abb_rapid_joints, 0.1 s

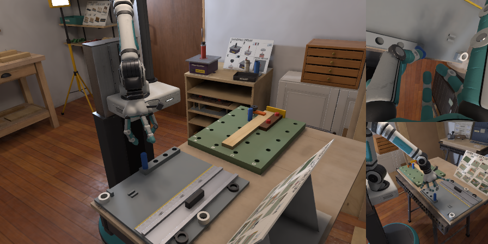R joints 33 -5 136 1 29 89, 415 -226 1016, 28 -17 -94, -54 -84 -1, 35, tips 0 -26 147, 111 -36 131, 16 21 146, -15 21 146, -108 -35 133. Torso joints 670. Base. Camera 1155 -700 1523, -65 60 -46, 70 72 -5
MoveAbsJ [32.9,-4.7,136.1,1.2,29.5,88.7], vmax, fine, tool0;
g_MoveTo 35.5;
Set_thumb [0.0,-25.7,146.8];
Set_index [110.8,-35.8,131.1];
Set_middle [15.6,20.6,146.2];
Set_ring [-14.7,21.0,146.2];
Set_little [-108.2,-35.4,133.3];
Set_torso [670.1];
Set_base [0.0,0.0,0.0];

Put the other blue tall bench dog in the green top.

MoveAbsJ [33.0,-2.2,136.8,-0.2,26.4,90.3], vmax, fine, tool0;
g_MoveTo 35.7;
Set_index [114.0,-36.7,127.8];
Set_middle [15.9,21.2,146.4];
Set_ring [-15.1,21.7,146.0];
Set_little [-112.2,-36.6,129.4];
